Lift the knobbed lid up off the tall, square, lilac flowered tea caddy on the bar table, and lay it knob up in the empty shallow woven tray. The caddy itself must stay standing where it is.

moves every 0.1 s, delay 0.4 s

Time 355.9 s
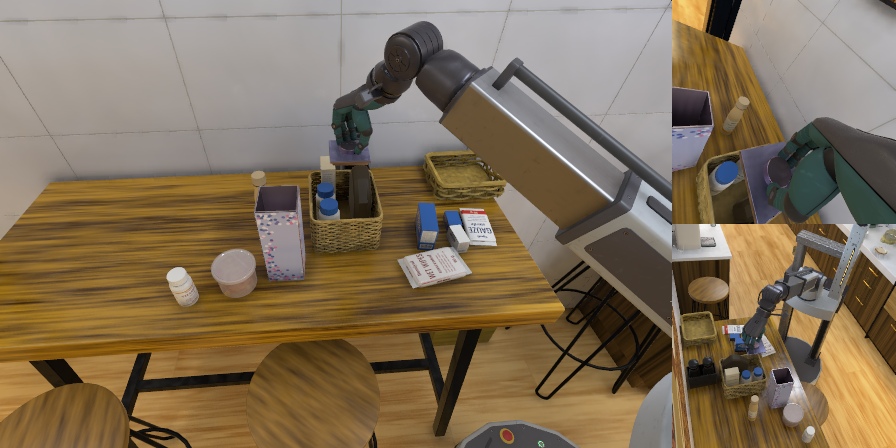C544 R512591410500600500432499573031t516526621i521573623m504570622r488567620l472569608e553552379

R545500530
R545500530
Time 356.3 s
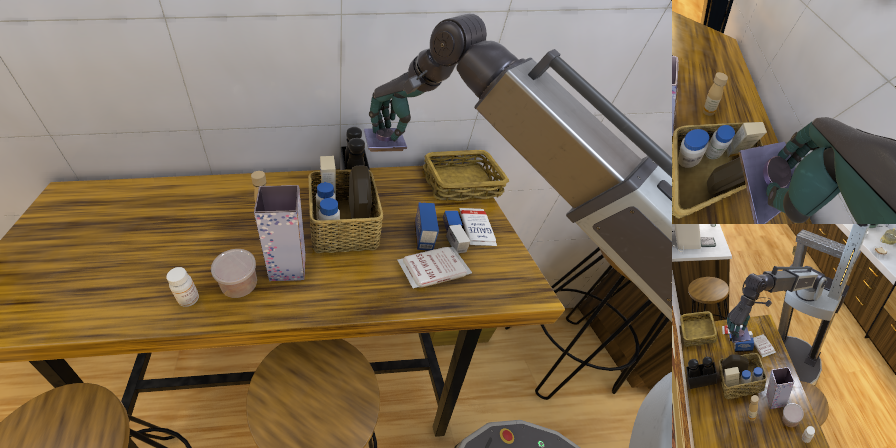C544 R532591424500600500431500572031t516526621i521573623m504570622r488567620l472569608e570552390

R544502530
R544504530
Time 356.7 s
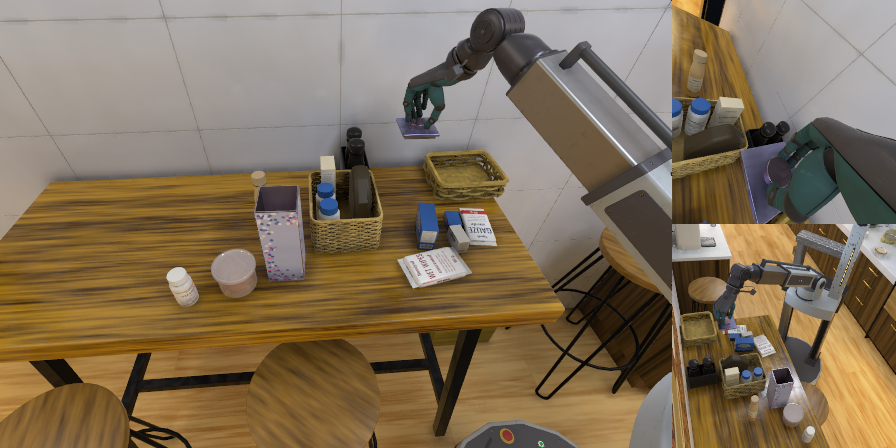C544 R551591437500600500430499571031t516526621i521573623m504570622r488567620l472569608e587552402

R541517528
R539522527
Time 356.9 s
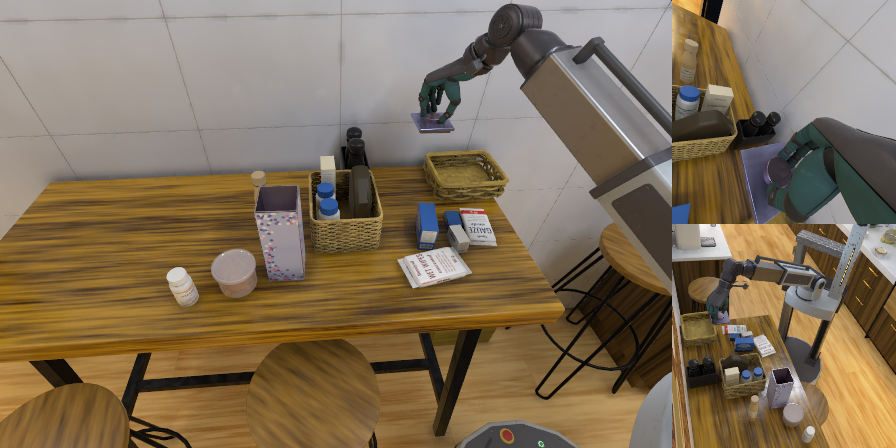C544 R561592444499600500429499571031t516526621i521573623m504570622r488567620l472569608e596553408

R536530524500500500500
R532536521
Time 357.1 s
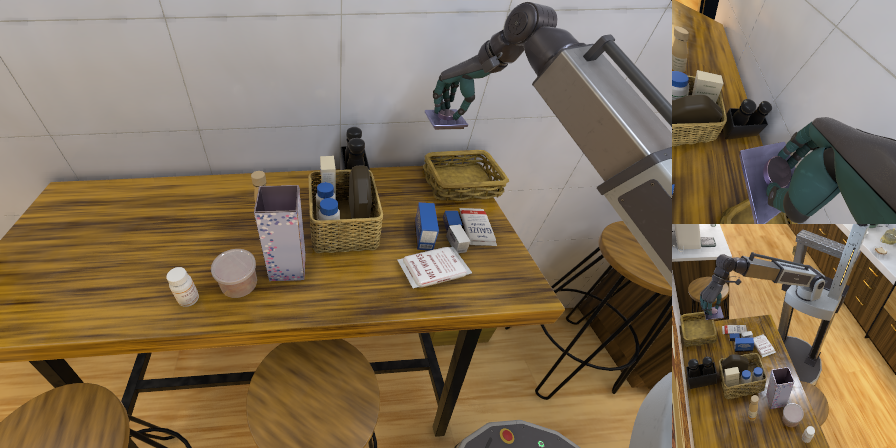C544 R571593450500600500429500571031t516526621i521573623m504570622r488567620l472569608e604555414

R525542517
R519546513
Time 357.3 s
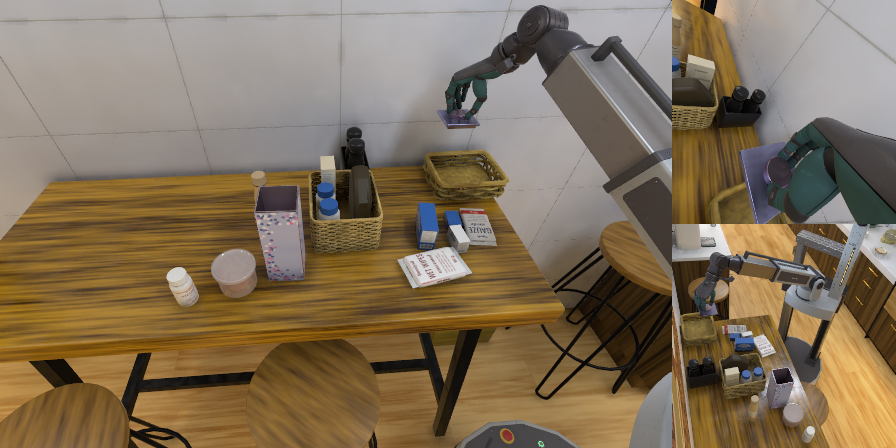C544 R580597457500600500429500570031t516526621i521573623m504570622r488567620l472569608e611559419

R513548509
R507548505
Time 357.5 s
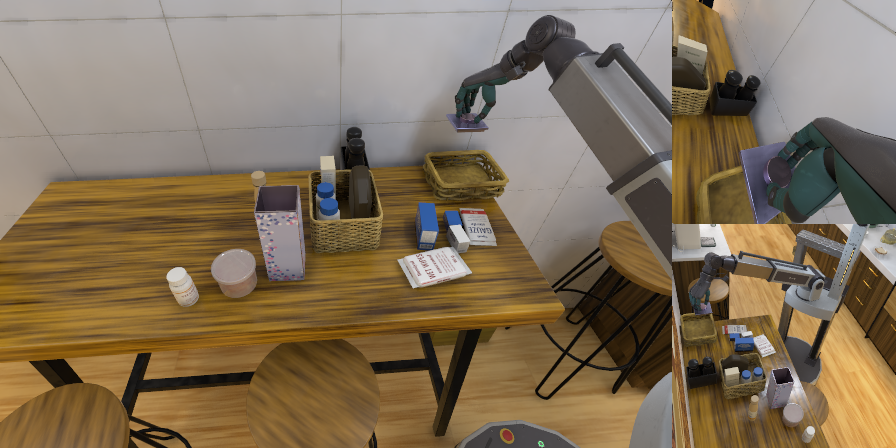C544 R588605462499600500429500570031t516526621i521573623m504570622r488567620l472569608e618566423

R503541502
R501530501
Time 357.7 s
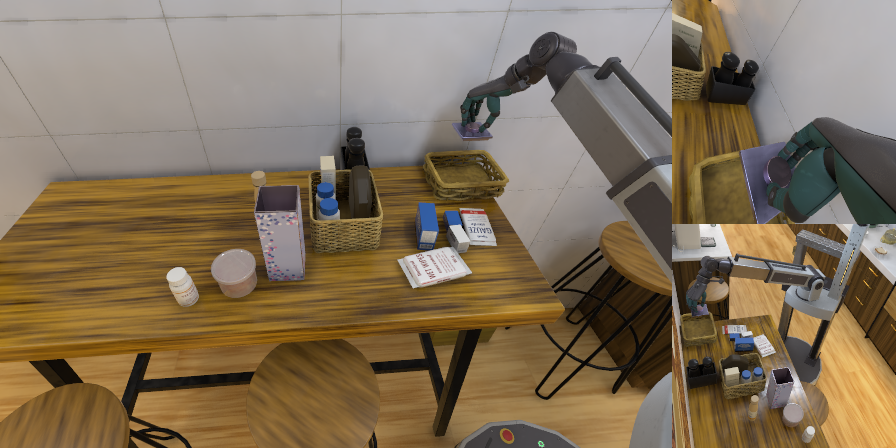C544 R592612465499600500429500570031t516526621i521573623m504570622r488567620l472569608e620570425

R499516500
R499505500
